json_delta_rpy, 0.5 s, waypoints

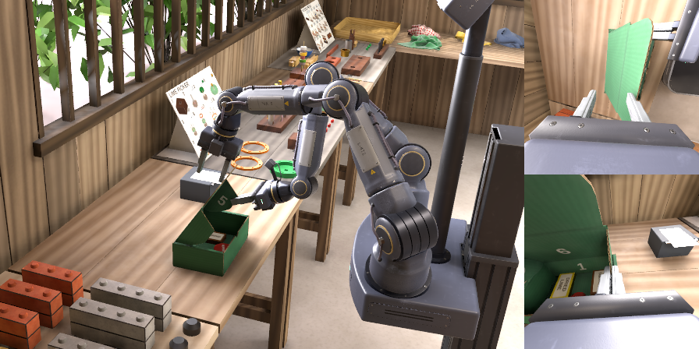R 548 -174 127, 91 -8 -40, -9 -100 -1, 2. L 592 -49 268, 25 -1 -97, -97 6 -25, 56. Base. Camera 147 1523 1030, 17 -89 -42, -98 -21 6

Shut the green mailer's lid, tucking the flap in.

{"right": {"position": {"x": -0.2, "y": 0.0, "z": 0.0}, "rotation": {"roll": 0.3, "pitch": -0.1, "yaw": 0.0}, "grip": 0.00}, "left": {"position": {"x": -33.5, "y": 2.0, "z": -43.2}, "rotation": {"roll": -0.1, "pitch": -0.2, "yaw": 0.1}}, "base": {"forward": -0.1, "left": 0.0, "turn_left": 0.0}}
